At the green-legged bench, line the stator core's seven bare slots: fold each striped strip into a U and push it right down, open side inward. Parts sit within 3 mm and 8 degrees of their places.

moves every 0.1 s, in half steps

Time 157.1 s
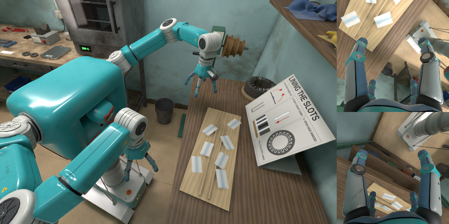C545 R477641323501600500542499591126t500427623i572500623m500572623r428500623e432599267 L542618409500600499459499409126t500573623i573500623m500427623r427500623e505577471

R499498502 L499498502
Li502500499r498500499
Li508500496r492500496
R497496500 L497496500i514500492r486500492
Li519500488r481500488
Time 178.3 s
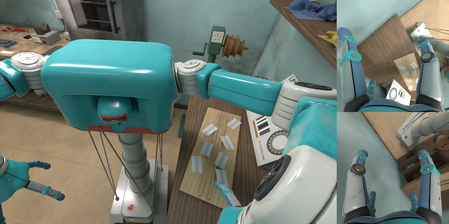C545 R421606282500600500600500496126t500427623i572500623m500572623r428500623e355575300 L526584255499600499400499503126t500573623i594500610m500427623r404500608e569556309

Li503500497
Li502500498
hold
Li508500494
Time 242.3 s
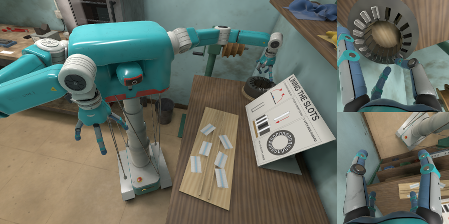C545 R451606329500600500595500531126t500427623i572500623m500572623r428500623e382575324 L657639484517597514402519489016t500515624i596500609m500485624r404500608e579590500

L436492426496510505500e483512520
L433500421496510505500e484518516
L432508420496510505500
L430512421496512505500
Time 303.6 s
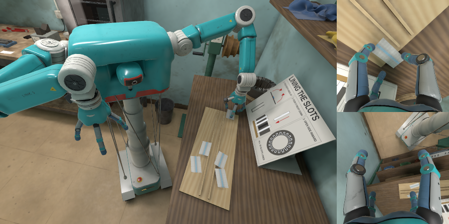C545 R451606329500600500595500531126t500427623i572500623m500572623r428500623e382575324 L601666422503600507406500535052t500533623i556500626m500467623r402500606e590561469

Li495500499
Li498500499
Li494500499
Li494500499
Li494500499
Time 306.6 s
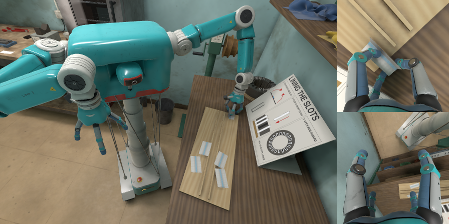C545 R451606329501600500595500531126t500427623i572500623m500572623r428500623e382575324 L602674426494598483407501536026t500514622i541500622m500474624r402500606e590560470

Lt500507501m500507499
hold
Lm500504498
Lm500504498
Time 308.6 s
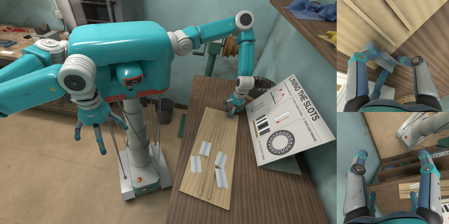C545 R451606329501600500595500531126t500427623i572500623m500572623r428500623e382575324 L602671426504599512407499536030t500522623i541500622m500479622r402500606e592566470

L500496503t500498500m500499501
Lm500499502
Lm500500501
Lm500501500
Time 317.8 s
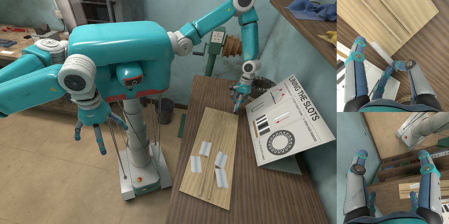C545 R451606329500600500595500531126t500427623i572500623m500572623r428500623e382575324 L603654423494598483407500536001t500508621i576500622m500494621r422500621e583543467

L509478510t500499499i502500499m500502499r500500499
L503492505t500499500i504500498m500501500r498500498
Lt500500501i507500496m500500501r494500497
Li508500495m500499501r492500496
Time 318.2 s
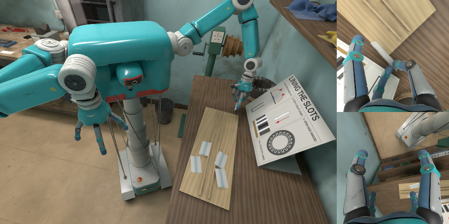C545 R451606329500600500595500531126t500427623i572500623m500572623r428500623e382575324 L604652424493598483407500536003t500508622i580500619m500493622r419500619e581541468

Li508500495r492500495
Li508500495m500501500r493500495
Li507500496r494500496
Li505500496m500501500r494500497
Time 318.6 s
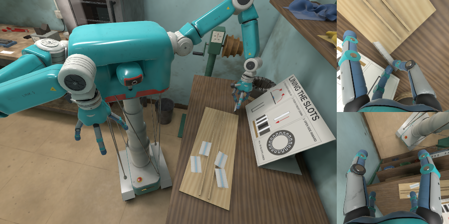C545 R451606329500600500595500531126t500427623i572500623m500572623r428500623e382575324 L604652424493598483407500536003t500509623i591500613m500492623r411500614e581541468

L500496503500496500500i503500497r496500497
L504492514503478500500i503500497r497500498
L508488525503458500500r498500498
L512484533503446500500
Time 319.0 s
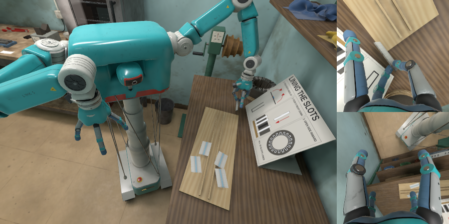C545 R451606329500600500595500531126t500427623i572500623m500572623r428500623e382575324 L606651427497599483401500516003t500509623i590500614m500492623r407500611e580539467

L516482537503440500500i505500496r499500499
L516482537503436500500
L513484537503436500500r499500499
L515484538503438500500
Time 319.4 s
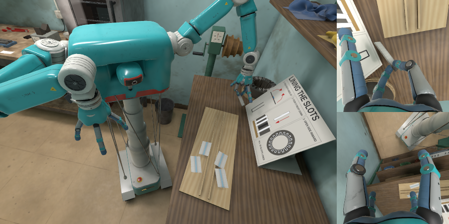C545 R451606329500600500595500531126t500427623i572500623m500572623r428500623e382575324 L609647435504599486405499469003t500509623i594500610m500492623r406500610e576533465

L516484537503438500500
L518484538503438500500t500500501e488480477
L515484538503438500500r499500500
L516482537503436500500
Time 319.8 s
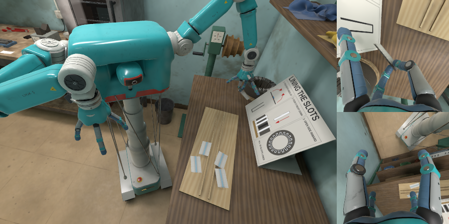C545 R451606329500600500595500531126t500427623i572500623m500572623r428500623e382575324 L613644443509599490429500429004t500509624i595500610m500492623r405500609e573529461

L516484537502436501500
L515486538502438501500t500499499
L515486538502438501500
L518486538502438501500
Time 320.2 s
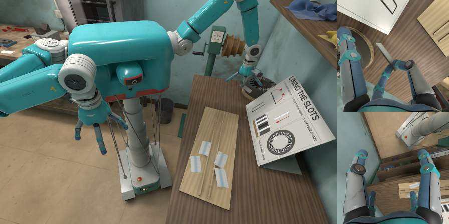C545 R451606329500600500595500531126t500427623i572500623m500572623r428500623e382575324 L617642451511599496469500405003t500509623i595500610m500492623r405500610e572528458

L518488538502438501500
L516494540502438501500r500500499
L515498538502438501500
L515504536502442501500
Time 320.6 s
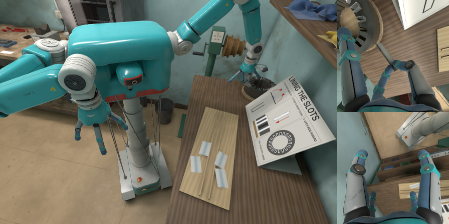C545 R451606329500600500595500531126t500427623i572500623m500572623r428500623e382575324 L620641459510599502515500401003t500509623i595500610m500492623r407500612e573528455

L513508529500452500500
L507506516500472500500
hold
L499498502
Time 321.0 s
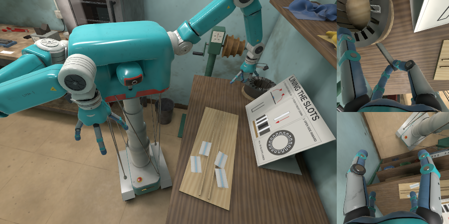C545 R451606329500600500595500531126t500427623i572500623m500572623r428500623e382575324 L622643462509599504533500405003t500509623i595500610m500492623r408500613e575530453

hold
L499498502500500500500
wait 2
Lr498500498
Lt500502500i501500499m500498500
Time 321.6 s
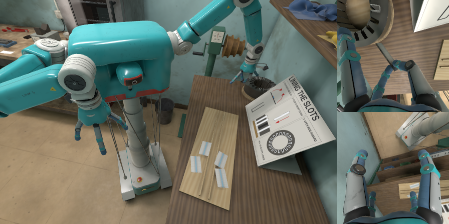C545 R451606329500600500595500531126t500427623i572500623m500572623r428500623e382575324 L621643462509599504533501405003t500509623i595500610m500492623r409500613e575530453

Lt500503500m500496500r498500498
Lt500503500m500496500r497500497
Lt500502500i502500498m500497500
hold
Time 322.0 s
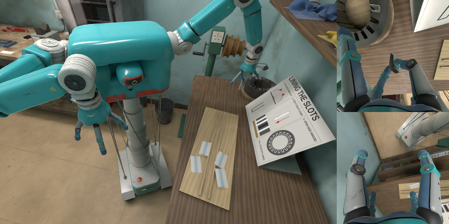C545 R451606329500600500595500531126t500427623i572500623m500572623r428500623e382575324 L621643462509599504533501405010t500512623i595500610m500488623r410500614e575530453

hold
hold
hold
hold
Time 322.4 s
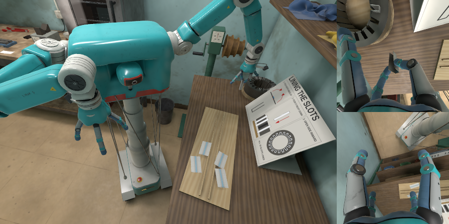C545 R451606329500600500595500531126t500427623i572500623m500572623r428500623e382575324 L621643462509599504533501405012t500512623i595500610m500487623r410500614e575530453

hold
hold
hold
hold
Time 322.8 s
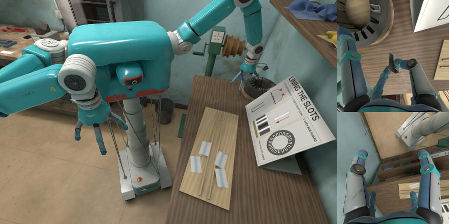C545 R451606329500600500595500531126t500427623i572500623m500572623r428500623e382575324 L621643462509599504533501405012t500512623i595500610m500487623r410500614e575530453

hold
hold
hold
L491492480499522502500
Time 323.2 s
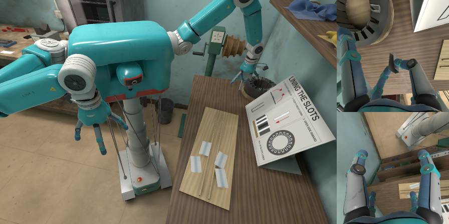C545 R451606329500600500595500531126t500427623i572500623m500572623r428500623e382575324 L621643462509599504533501405012t500512623i595500610m500487623r410500614e575530453

L482488459497544503500e487486494
L474488447497556503500
L470490442500560503500
L472494440500562503500
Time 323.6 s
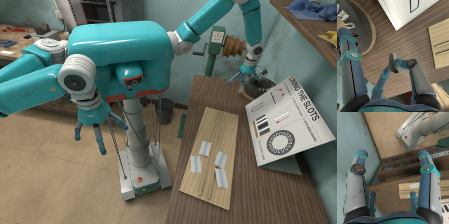C545 R451606329500600500595500531126t500427623i572500623m500572623r428500623e382575324 L616641451508600500495500400012t500512623i595500610m500487623r410500614e571527452

L472498440499562504500
L473502439499562504500
L472502440500562503500
L472504440500564503500
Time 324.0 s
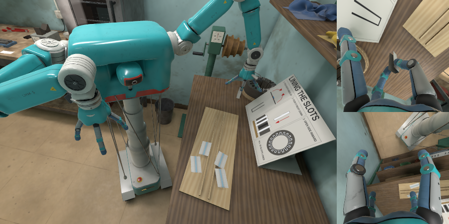C545 R451606329500600500595500531126t500427623i572500623m500572623r428500623e382575324 L610641438505600497450500413012t500512623i595500610m500487623r410500614e571526451

L470504439500564503500e508508509
L470506439502562504500e515514520
L472506440502562504500e521520522
L472508440500562503500e525526523
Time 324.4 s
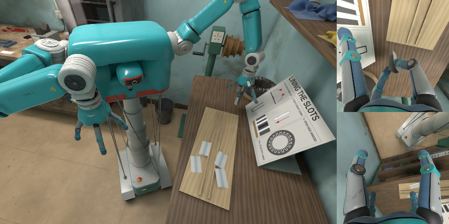C545 R451606329500600500595500531126t500427623i572500623m500572623r428500623e382575324 L604643425502600497416500446012t500512623i595500610m500487623r410500614e573529454

L470508439502562501500e531534523
L472508440502564501500
L473510441502564501500
L473514441502562501500
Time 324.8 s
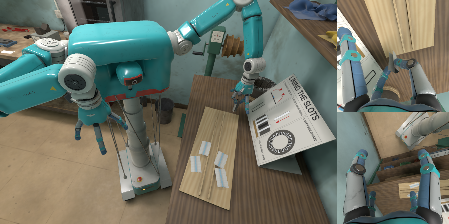C545 R451606329501600500595500531126t500427623i572500623m500572623r428500623e382575324 L598645413500600498401500484012t500512623i595500610m500487623r410500614e580536456

L472518443503562500500e528540476
L476520451500556500500e520532467
L480518458500546500500
L489510475500528500500
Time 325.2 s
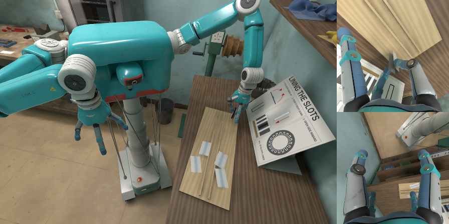C545 R451606329501600500595500531126t500427623i572500623m500572623r428500623e382575324 L593649401500600500405500531012t500512623i595500610m500487623r410500614e584543449

L495502493
hold
hold
hold
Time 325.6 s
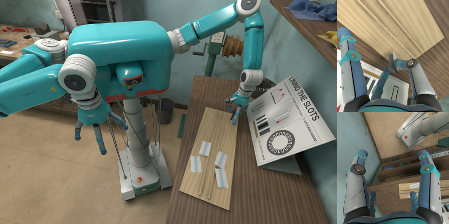C545 R451606329500600500595500531126t500427623i572500623m500572623r428500623e382575324 L592650400500600501406500535012t500512623i595500610m500487623r410500614e584544448

hold
L498514499
L496528499
L498526506499498502500
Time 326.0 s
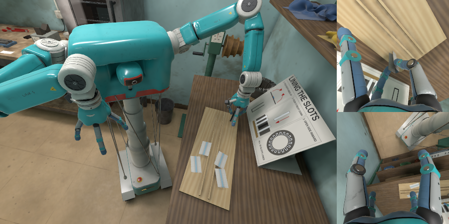C545 R451606329500600500595500531126t500427623i572500623m500572623r428500623e382575324 L592653399500600501406500535012t500512623i595500610m500487623r410500614e584545445

L504516514497498500500
L508510525494500501500
L510504532
L510504535496500502500
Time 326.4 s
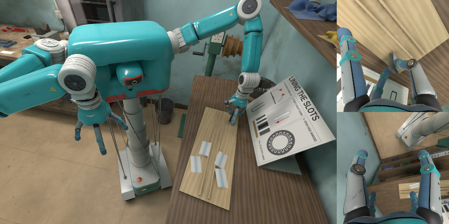C545 R451606329500600500595500531126t500427623i572500623m500572623r428500623e382575324 L593656403499600498406500534012t500512623i595500610m500487623r410500614e586547450

L512506536493500502500
L512512536493500502500
L511516537495500503500
L510518535495500503500
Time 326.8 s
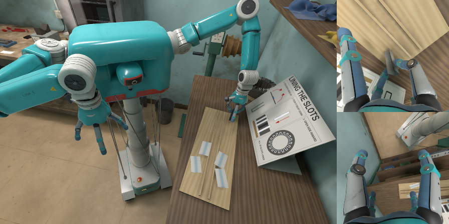C545 R451606329500600500595500531126t500427623i572500623m500572623r428500623e382575324 L596659411497600494406500534012t500512623i595500610m500487623r410500614e587550459

L508522530493500502500
L508526528494500501500
L508530525494500501500
L506534521493500502500
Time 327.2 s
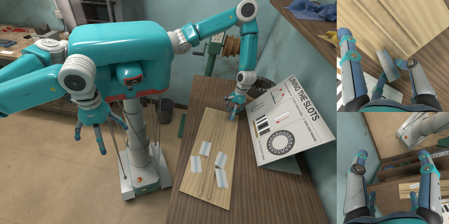C545 R451606329500600500595500531126t500427623i572500623m500572623r428500623e382575324 L598665417496599489406500534012t500512623i595500610m500487623r410500614e589553463

L504532517493500502500
L502522510
L500508503
L500500500
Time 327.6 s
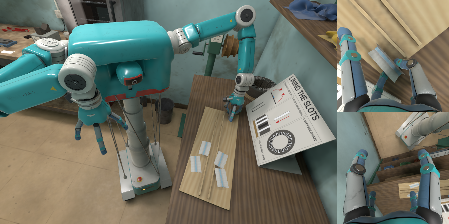C545 R451606329500600500595500531126t500427623i572500623m500572623r428500623e382575324 L599671419495599486406500534012t500512623i595500610m500487623r410500614e590560469

hold
hold
Lt500510500i501500499m500493499r494500495
Lt500512499i492500506
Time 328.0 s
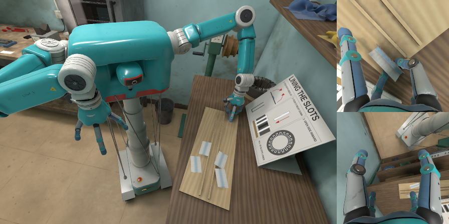C545 R451606329500600500595500531126t500427623i572500623m500572623r428500623e382575324 L599671419495599486406500534019t500517623i594500611m500485622r409500613e590560469

Lt500513499m500493499
Lt500513500i486500510m500491500r495500495
Li490500506m500490501r495500495
Lt500506501i493500504m500489501r495500495
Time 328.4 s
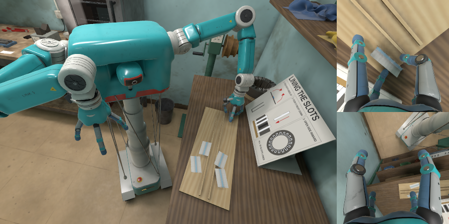C545 R451606329500600500595500531126t500427623i572500623m500572623r428500623e382575324 L599671418495599486406500534041t500529622i579500621m500475622r405500610e590560469

Lt500509501i493500503m500491501r495500495
Lt500512502i493500503r495500495
Lt500514502i493500503r495500495
Lt500515502i493500502m500498500
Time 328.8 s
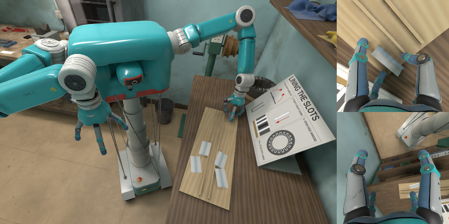C545 R451606329500600500595500531126t500427623i572500623m500572623r428500623e382575324 L599670418495599486406500534052t500533623i571500625m500468623r401500606e590560469

Lt500514502r498500497
Lt500511502i496500501
Lt500502501i495500501
Lt500502500i504500497r497500497
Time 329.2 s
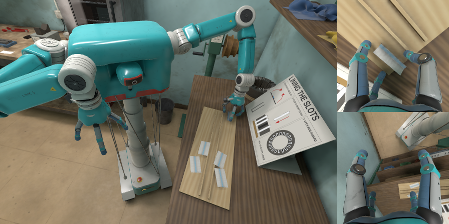C545 R451606329500600500595500531126t500427623i572500623m500572623r428500623e382575324 L599670418495599486406500534058t500539624i565500626m500467623r403500607e590560469

Lt500499500i495500501
Lt500491499i493500501r497500497
Lt500487498i491500502r499500499
Lt500491499i493500501r501500500
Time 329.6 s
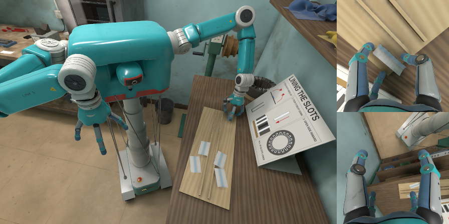C545 R451606329500600500595500531126t500427623i572500623m500572623r428500623e382575324 L599671419495599486406500534048t500529623i559500627m500467623r400500604e590560469

Lt500501500i495500500
Lt500505501i495500500r502500501
Li496500499
Lt500503500i496500499
Li496500499
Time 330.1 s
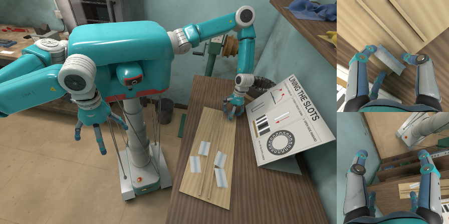C545 R451606329500600500595500531126t500427623i572500623m500572623r428500623e382575324 L599671419495599486406500534052t500532623i553500626m500467623r405500609e590560469

Li495500499
Li495500499
Li495500499
Li495500498
Li495500498
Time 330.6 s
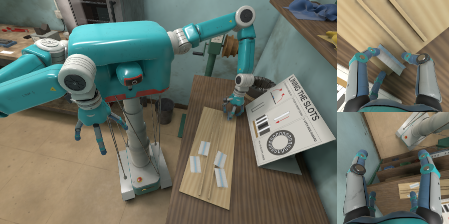C545 R451606329500600500595500531126t500427623i572500623m500572623r428500623e382575324 L599671419495599486406500534053t500533623i544500624m500467623r405500609e590560469

hold
hold
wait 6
L500494503r498500499
L499490504503500500500
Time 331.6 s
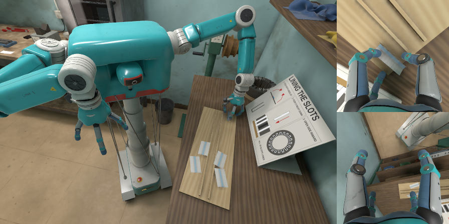C545 R451606329500600500595500531126t500427623i572500623m500572623r428500623e382575324 L599671419495599486406500534053t500533623i541500623m500467623r404500608e590560468

L493490518514496496500r498500498
L489496529524492494500r499500499
L492500522528494492500
L499502507527496489500
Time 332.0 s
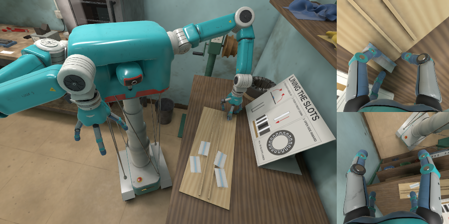C545 R451607329501600500595500531126t500427623i572500623m500572623r428500623e382575324 L597670423500600503405499530053t500533623i541500623m500467623r402500606e590562470

L503504500527498489500
L501504496526500490500
L499500494521502494500
hold
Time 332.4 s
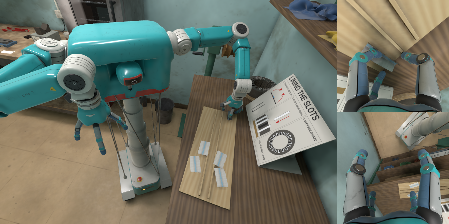C545 R451607329501600500595499531126t500427623i572500623m500572623r428500623e382575324 L598670422506598519405500530053t500533623i538500622m500467623r402500606e592581475

Li502500501
L501502506
Lt500497500m500503500
Lt500497502m500503501
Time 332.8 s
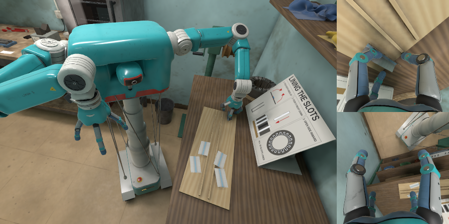C545 R451606329501600500595500531126t500427623i572500623m500572623r428500623e382575324 L598670422506598519405500530051t500532623i538500622m500468623r402500606e592581475

L501502506t500497502i502500501m500503501
Lt500497502m500503501
Lt500495501m500503501
Lt500493500m500503501
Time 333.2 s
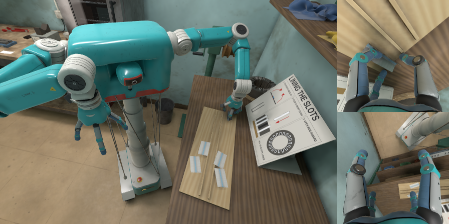C545 R451606329501600500595500531126t500427623i572500623m500572623r428500623e382575324 L598670422506598519405500530043t500527625i538500622m500471625r402500606e592581475

Lt500492499m500503501
Lt500492498m500504500
Lt500492498i501500500m500504500
Lm500505500
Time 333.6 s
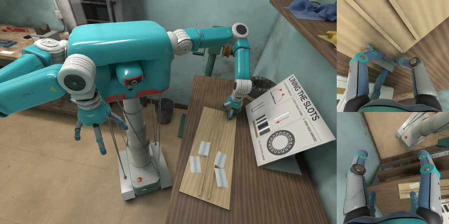C545 R451606329501600500595500531126t500427623i572500623m500572623r428500623e382575324 L598670422506598519405500530029t500517623i538500622m500475625r402500606e592581475

Lm500505499
Lm500505499
Lt500499500i501500501m500506499
Lm500505499
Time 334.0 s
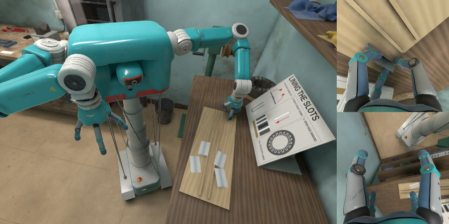C545 R451606329501600500595500531126t500427623i572500623m500572623r428500623e382575324 L598670422506598519405500530021t500515623i539500622m500481624r402500606e592581475

Lm500505499
hold
hold
Lm500502499
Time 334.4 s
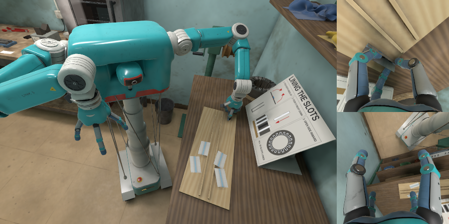C545 R451606329501600500595500531126t500427623i572500623m500572623r428500623e382575324 L598670422506598519405500530018t500515623i538500622m500484624r402500606e592581475

Lm500503499
Lm500504498
Lm500504498
Lm500504498
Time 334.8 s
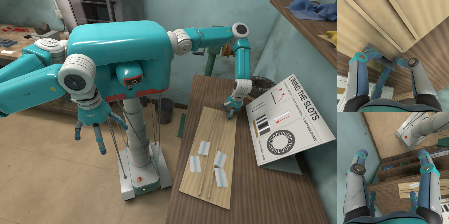C545 R451606329501600500595500531126t500427623i572500623m500572623r428500623e382575324 L598670422506598519405500530016t500515623i538500622m500486623r402500606e592581475

Lm500503499
Lm500502500
Lm500500501
Lm500499501
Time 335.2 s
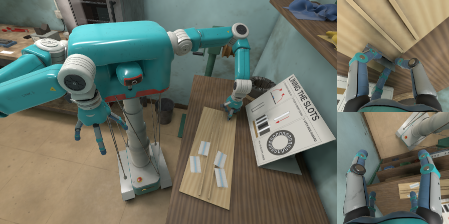C545 R451606329501600500595500531126t500427623i572500623m500572623r428500623e382575324 L598670422506598519405500530016t500515623i538500622m500486623r402500606e592581475

hold
hold
hold
Lm500500499
L501502506496500492500m500499499
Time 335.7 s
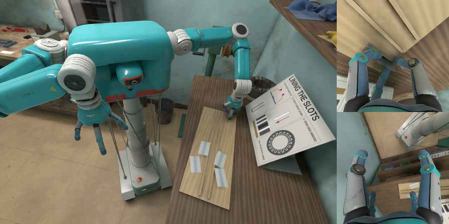C545 R451606329501600500595500531126t500427623i572500623m500572623r428500623e382575324 L598670422506598519405500530017t500515623i538500622m500485624r402500606e592581475

L499502507488504480500m500498499
L497502510483506470500m500499499
L494504508482506469500m500501500
L495502506486504476500
